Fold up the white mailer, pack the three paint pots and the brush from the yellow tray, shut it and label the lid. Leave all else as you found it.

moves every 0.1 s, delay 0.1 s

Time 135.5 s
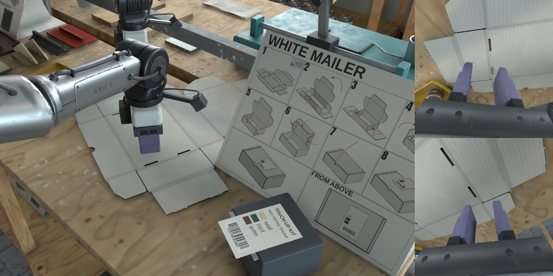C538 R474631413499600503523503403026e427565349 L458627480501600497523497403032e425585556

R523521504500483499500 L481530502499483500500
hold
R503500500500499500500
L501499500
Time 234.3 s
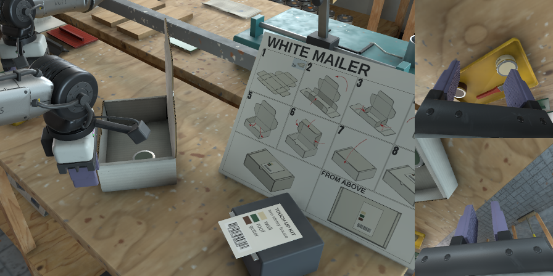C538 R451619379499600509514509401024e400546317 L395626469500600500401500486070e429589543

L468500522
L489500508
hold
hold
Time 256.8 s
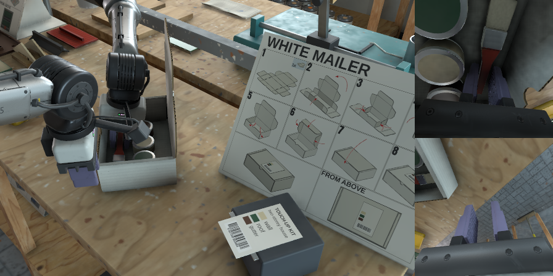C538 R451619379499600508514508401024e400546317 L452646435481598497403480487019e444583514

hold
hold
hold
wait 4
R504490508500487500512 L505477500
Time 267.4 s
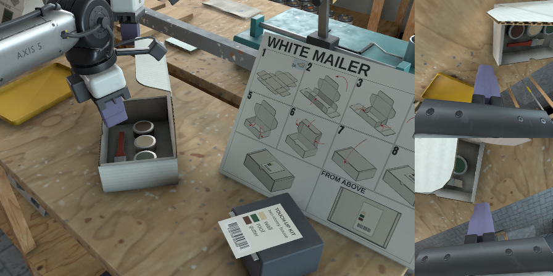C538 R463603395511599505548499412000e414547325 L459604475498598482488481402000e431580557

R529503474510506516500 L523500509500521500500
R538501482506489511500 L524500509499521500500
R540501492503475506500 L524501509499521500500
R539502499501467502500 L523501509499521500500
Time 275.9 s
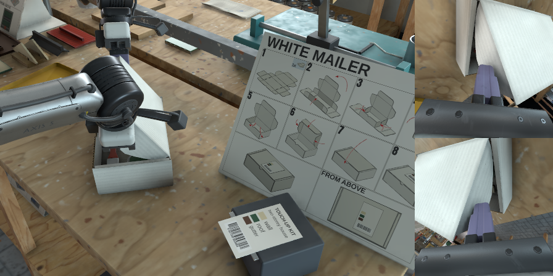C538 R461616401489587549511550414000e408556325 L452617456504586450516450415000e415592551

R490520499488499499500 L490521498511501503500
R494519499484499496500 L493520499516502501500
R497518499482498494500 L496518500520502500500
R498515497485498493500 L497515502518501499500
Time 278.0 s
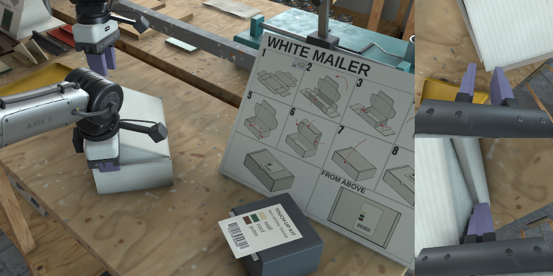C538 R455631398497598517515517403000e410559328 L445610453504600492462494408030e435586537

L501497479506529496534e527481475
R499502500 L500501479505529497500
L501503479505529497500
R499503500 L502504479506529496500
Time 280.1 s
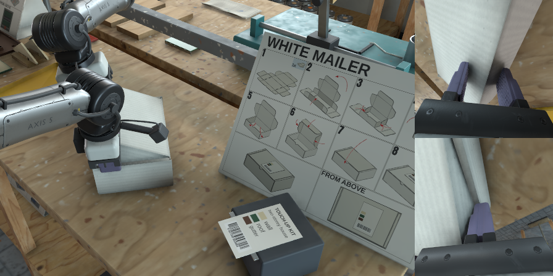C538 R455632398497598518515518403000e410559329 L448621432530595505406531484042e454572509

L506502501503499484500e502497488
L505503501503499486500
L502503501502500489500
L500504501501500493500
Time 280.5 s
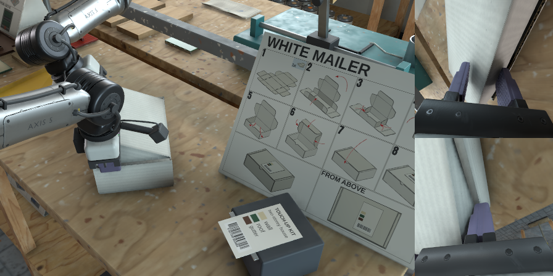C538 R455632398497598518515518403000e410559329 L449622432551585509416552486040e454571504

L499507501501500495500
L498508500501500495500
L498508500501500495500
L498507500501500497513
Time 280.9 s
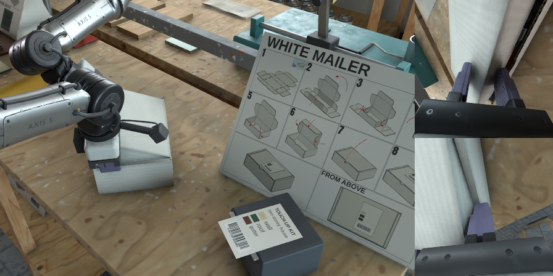C538 R455632398497598518515518403000e410559329 L449624432559580510421560487039e453572502

L495504500499499508500
L492502499497499520521
L490501499495500527500
L489501498495500527500
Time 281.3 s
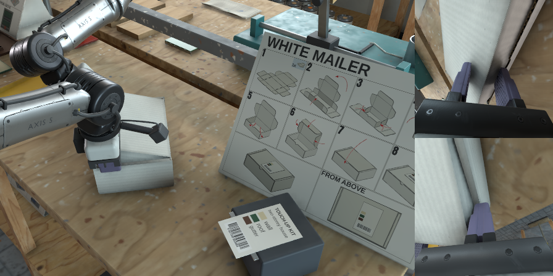C538 R455632398497598518515518403000e410559329 L447626432551586509415551486044e452574503

L490504499495500523500e499502514
L492508499496500518500
L493511499498500511500
L494513499499500507500
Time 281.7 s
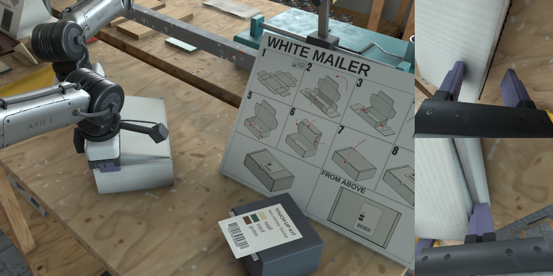C538 R455632398497598518515518403000e410559329 L443627431520598503403520484060e452575509

L495513500
L496511500
L497509500
L498506500
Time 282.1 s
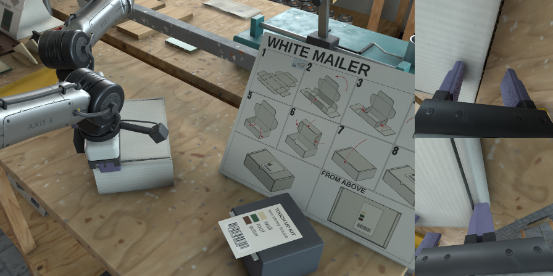C538 R455632398497598518515518403000e410559329 L442632431514599502402514483060e450577510

hold
hold
hold
R503481496497497496530 L505476504500500501460
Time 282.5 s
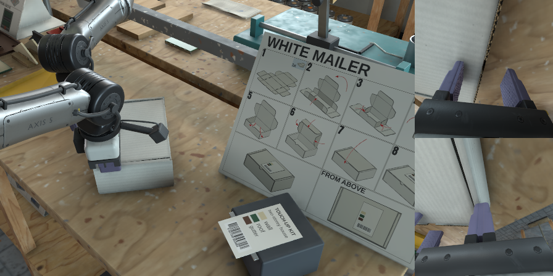C538 R455632398497598518515518403000e410559329 L441633431514599502402514483060e449578510

R507462490495493492500 L513454509500501503460
R516466482491488485500 L531456519499501505460
R520486476488484480500 L545473529499501507500
R520499475487481478500 L552483537499501508460
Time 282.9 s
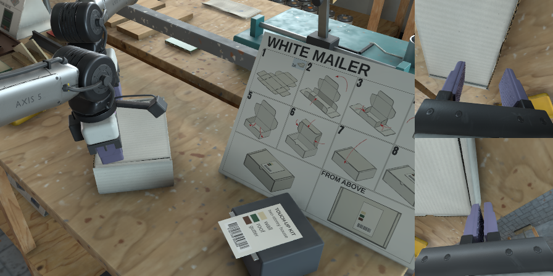C538 R460620392511599508529505404010e409554325 L450619436509600502402509484051e455572515

R521501474487481478500 L550485535499501508460e512475536
R523501473487481477500 L532490521499501505462
R522500474487481477500e489493491 L512496507
R520501474486481477500
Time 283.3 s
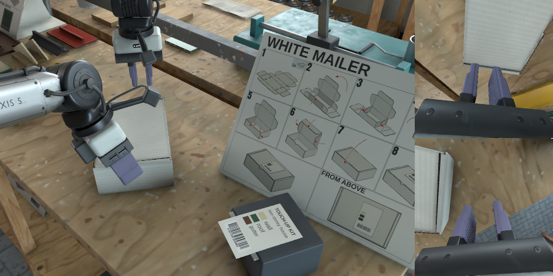C538 R469621382542591498551474418030e405551321 L467613448500600500401500486015e459563529

R521500474486482477500
R522500476487482477500
R521499476487481477500
R520499475487481477500
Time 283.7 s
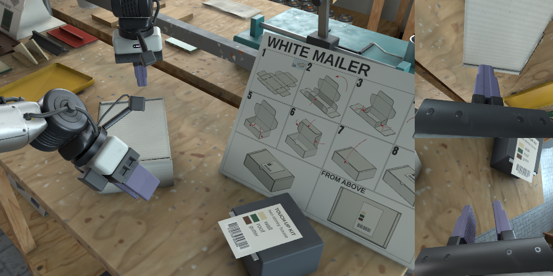C538 R478621371570571496556442441030e399550318 L466614448500600500401500486000e459563529

R520499476487481477500
R520499477487482478500
R518499478488483478500
R515499481490484481500
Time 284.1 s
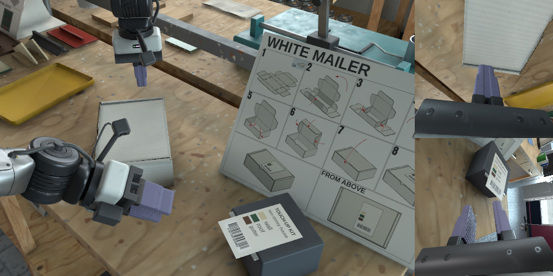C538 R486620362589546507545416470030e393552316 L466614447500600500401500486000e459563529

R512500484491487484500
R512500485491489485500e494512505
R513503486491489485500e507507506
R515505487491488485500e521500507
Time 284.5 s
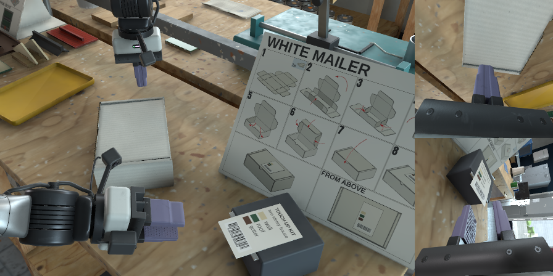C538 R491620354595525520528405489030e388559318 L466614448500600500401500486000e459563529

R517507488492487485500e528500511
R519516494494490489500
R520527501496494494500
R514522505
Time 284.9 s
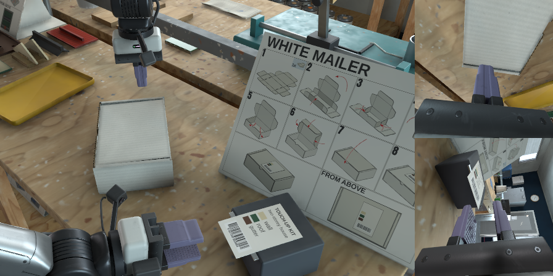C538 R499625350594511533511401503030e398560323 L466614447500600500401500486000e459563529

R506509503
hold
hold
R509501504500500500500
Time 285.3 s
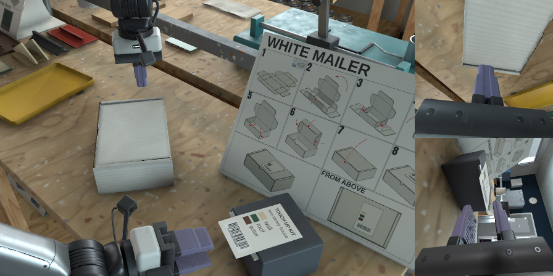C538 R501629351594510533510401504030e403564328 L466614447500600500401500486000e459563529

R518501507
R521500508
R517499506
R514500505
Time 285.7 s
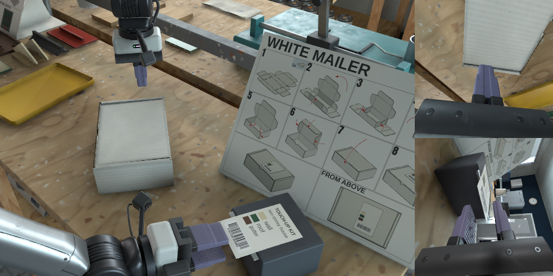C538 R509630354594510534510401504030e409566333 L466614447500600500401500486000e459563529

R512500505
R508500503
hold
hold
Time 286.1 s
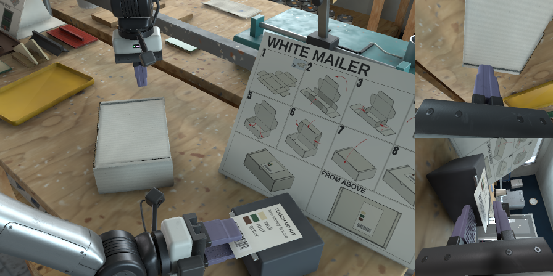C538 R512630355594510533510401504030e412566336 L466614447500600500401500486000e459563529

R500499500500500500470
R500500500
hold
hold
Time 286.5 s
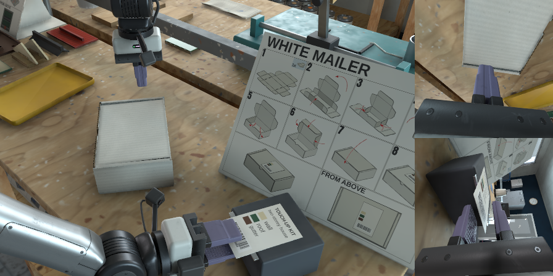C538 R512630355594510533510401504024e412566335 L466614447500600500401500486000e459563529

hold
hold
hold
hold
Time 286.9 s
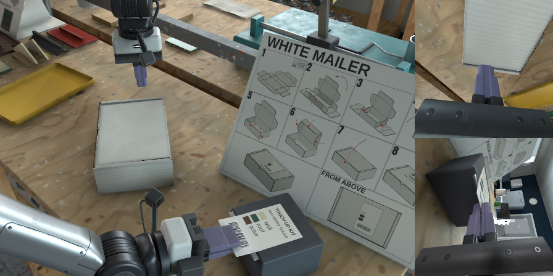C538 R512629355594510533509401503000e412566335 L466614447500600500401500486000e459563529

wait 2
R497494499
R494486498
R489480496
R487478495
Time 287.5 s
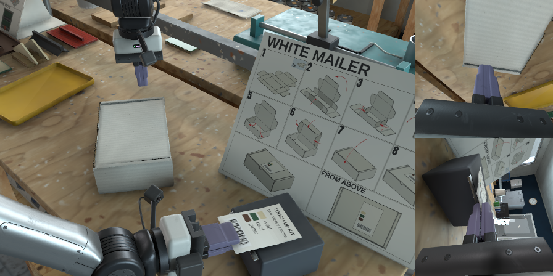C538 R511627355594510533510401504000e410565333 L466614448500600500401500486000e459563529

R487476495
R485477499
R477484516500501500500
R468491536500503500500
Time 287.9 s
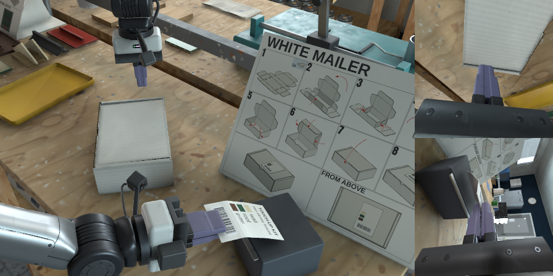C538 R505617353594511533510401504000e402559324 L466614447500600500401500486000e459563529

R463495548500503500500e473511495
R462495549500503500500e479511498
R464494547500504499500e484511501
R463495546500504499500e487512504
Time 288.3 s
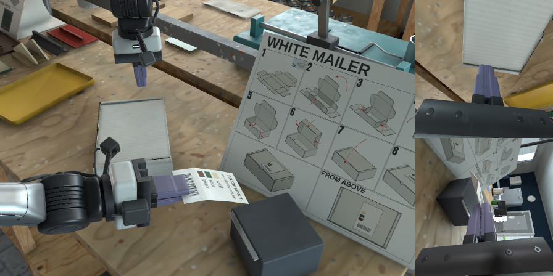C538 R491614371595511529511401503000e391562321 L466614448500600500401500486000e459563529

R463498547500504500500e491515508
R463501548500504500500e493518511
R463503548500503500500
R463504547500503499500
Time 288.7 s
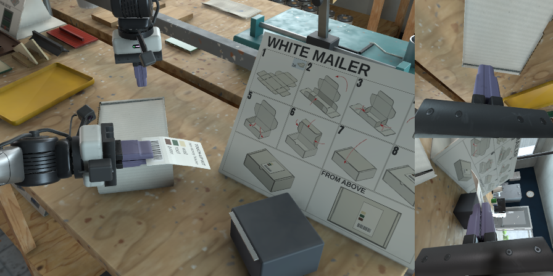C538 R476613390597511523511401503000e386568324 L466614447500600500401500486000e459563529

R463505547500504499500
R463506548500504500500
R463506548500504500500e493530529
R466505544500503500500
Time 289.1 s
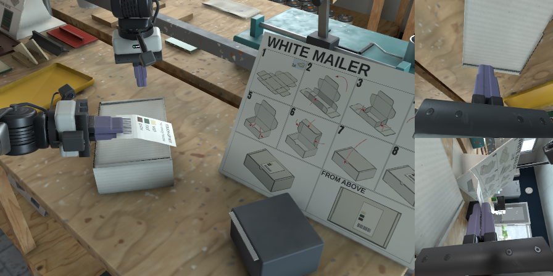C538 R460615410598511517510401502000e383580333 L466614447500600500401500486000e459563529

R479503527500502500500
R492501510
hold
hold
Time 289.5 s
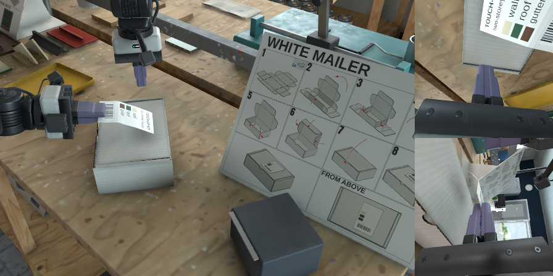C538 R450616423598511514511401502000e381587342 L466614448500600500401500486000e459563529

R504505500 L504504491
R508510500 L508507482
R508511499 L510508477
R505510499 L510508478
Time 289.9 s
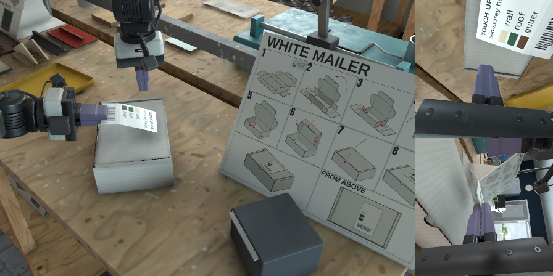C538 R453619422598511514510401502000e382588343 L468616443500600500401500486000e460564522

R502510501 L509509478
R500510501 L508510477
R498511500500499500500 L506511478
R496512499 L504513479
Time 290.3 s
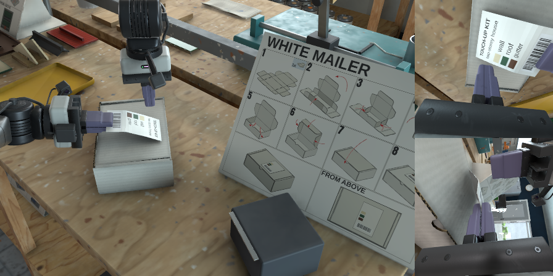C538 R453622423598511514510401502000e382589344 L472619434500600500401500486000e460564515

R496512499 L500516481
R497510499 L497517484
R499506500 L497511491
hold
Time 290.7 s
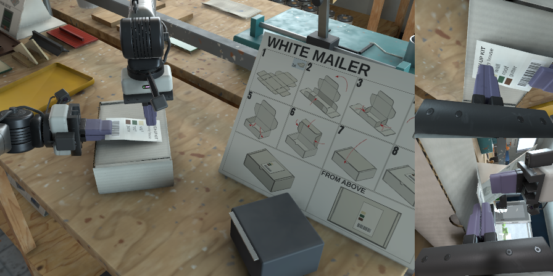C538 R452627422598510515510401502000e381590345 L472625426500600500401500486000e458567506

hold
R500500500
L500501499
L500507500
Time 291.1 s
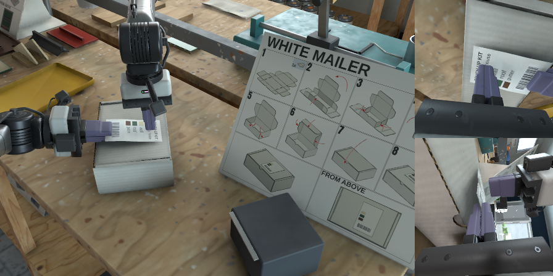C538 R452627422598511515510401502000e381590345 L472626425500600500401500486000e457567505

L500514500
L500515500
R500500500500500500513 L500512500
R501498500 L500507500
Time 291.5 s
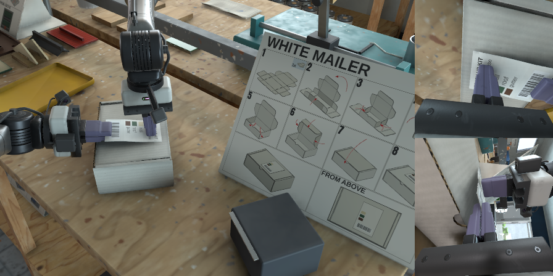C538 R452627422598511515510401502000e381590345 L472631425500600500401500486000e456569504

R500497500
R500496500
R499496500
R494497499e500498497
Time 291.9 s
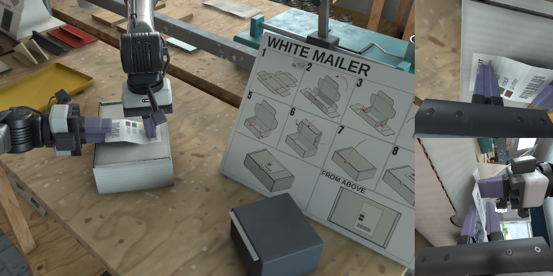C538 R452626422598511515510401502013e381590345 L472631425500600500401500486000e456569504

R486498497e496498495
R477499496e489498493
R470498495500500500527e483498492 L499504500
R466493495e481495490 L496499500
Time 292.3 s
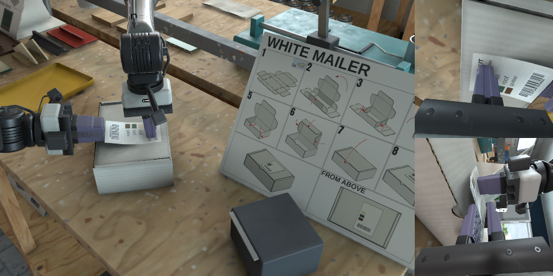C538 R447625422598511515510401502013e378589343 L472631425500600500401500486000e456569504

R465487494500500500540e481493489 L491493499
R465480494500500500540e481491487 L481493497
R467474495500500499540e482490486 L476497496
R474474496500500499540e486491489 L480506497
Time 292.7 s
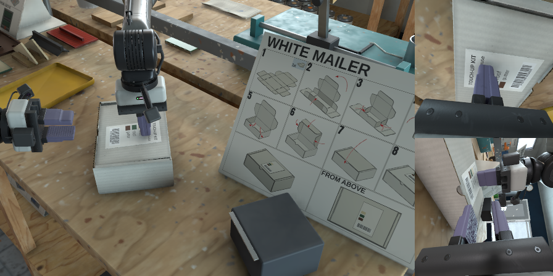C538 R433620419598511515511401502031e370586338 L468629425500600500401500486000e456570504

R484477498500500500540e491493492 L489511498
R494486499501500500540e496496496 L497509500
R499494499501500500536 L499503500
L496497500
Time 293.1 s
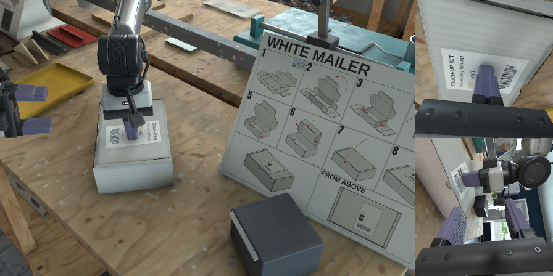C538 R425611418598511515511401502067e366583334 L462632424500600500401500486000e454572504

L491492499
L482492497
L476497496e497503498
L479506497e496505497
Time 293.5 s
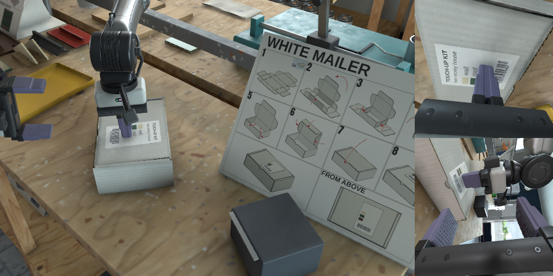C538 R425611418598511515511401501094e366583334 L458629423500600500401500486000e454572504

L489512498e495505498
L497510500
hold
R500501500
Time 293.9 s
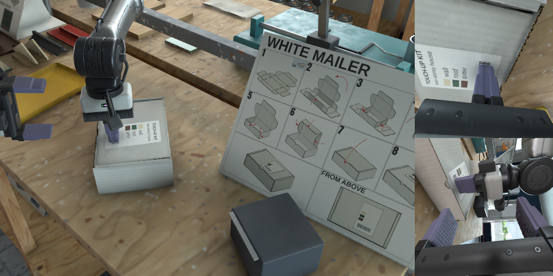C538 R425611418598511515511401501094e366583334 L453632423500600500401500486000e452574503

hold
hold
hold
L499481505500500500540
L498460511500500500540
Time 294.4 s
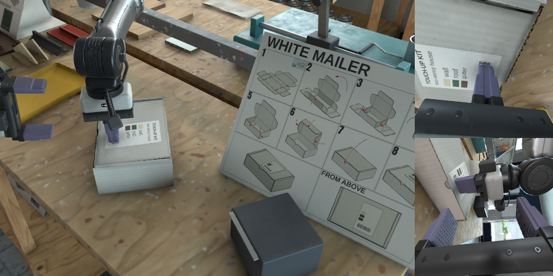C538 R425611418598511515511401501094e366583334 L453632423500600500401500486000e452574503

L498452523500500500540
L496457534500500500540
L494460539500500501540
L494460540500500501540
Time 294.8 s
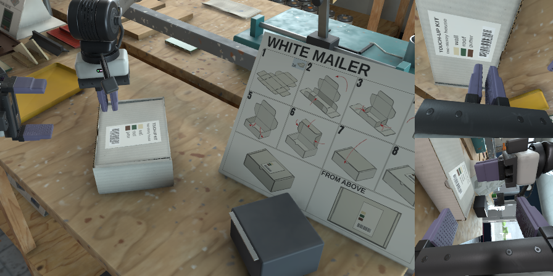C538 R425611418598511515511401501094e366583334 L451615431501600500401500486013e457569513

R500500500 L494460540501500500540e509481536
L494462538501500500540
L497476524501500500540
L499491509500500501540
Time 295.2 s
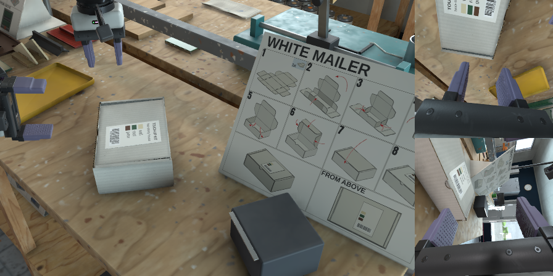C538 R425611418598511515511401501094e366583334 L449599447501600500401501486049e460562528

L500499501500500501535
L500500500
hold
hold
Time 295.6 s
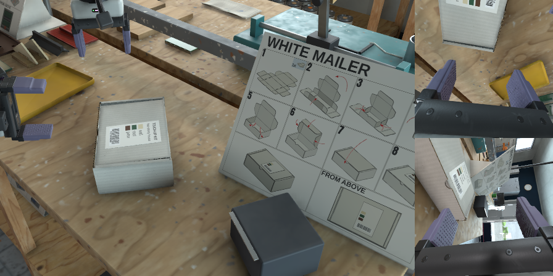C538 R425611418598511515511401501094e366583334 L449596450500600500401500485085e460561530

hold
hold
hold
hold
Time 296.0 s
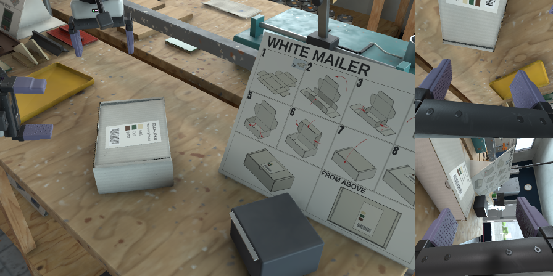C538 R425611418598511515511401501094e366583334 L449596450500600500401500485093e460561530

hold
hold
hold
hold
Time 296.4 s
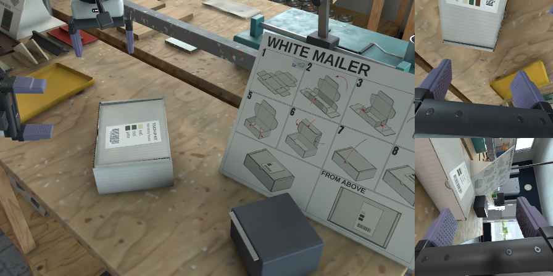C538 R425611418598511515511401501094e366583334 L449596450500600500401500486093e460561530

done
